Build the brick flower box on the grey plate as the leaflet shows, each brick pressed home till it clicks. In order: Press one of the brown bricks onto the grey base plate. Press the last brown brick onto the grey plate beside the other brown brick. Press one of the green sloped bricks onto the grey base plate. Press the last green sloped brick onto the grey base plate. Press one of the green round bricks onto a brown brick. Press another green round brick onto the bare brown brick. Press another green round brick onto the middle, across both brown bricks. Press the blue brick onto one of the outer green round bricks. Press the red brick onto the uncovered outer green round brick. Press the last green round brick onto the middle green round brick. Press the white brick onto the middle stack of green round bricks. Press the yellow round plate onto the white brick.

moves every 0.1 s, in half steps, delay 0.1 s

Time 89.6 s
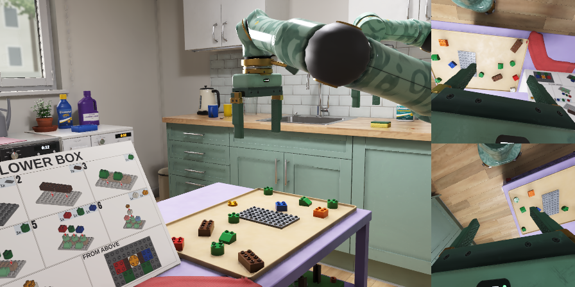C509 R610521549501600500426501433110e674470582 L524529473500600500426500433110e546491405

hold
B501502502
L502500499 B505506508
R499500498 L499500498 B510512515
B515518523
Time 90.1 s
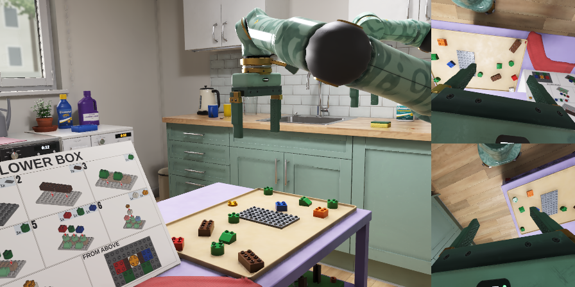C509 R606521548501600500427500431110e668470582 L521528469500600500427500432110e544491402

B518524529
B521527534
B523530537
R500498500 B524531538
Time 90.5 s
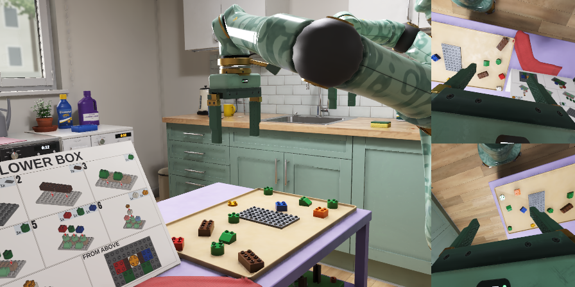C509 R585521540501600500434501425110e644470580 L507529454500600500434500425110e537491389

B523530537
B522528534
B519524530
B515520525
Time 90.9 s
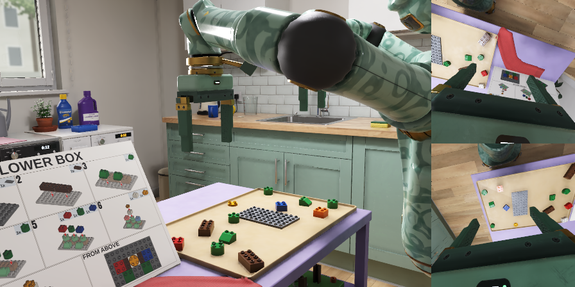C509 R563521530501600500442501419110e618470575 L494529436500600500442500419110e531491375

B511514518
B506508510
hold
hold
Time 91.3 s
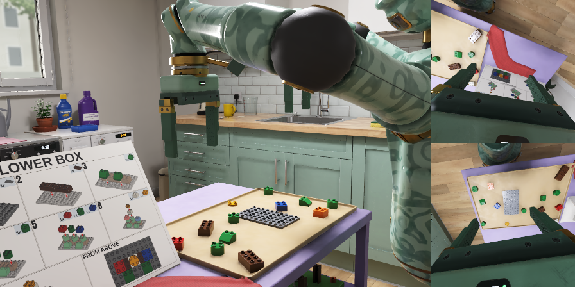C509 R555521525501600500445501417110e609470573 L490529429500600500445500417110e529491369

hold
hold
hold
R503510506500518500460 L509514507500506500460
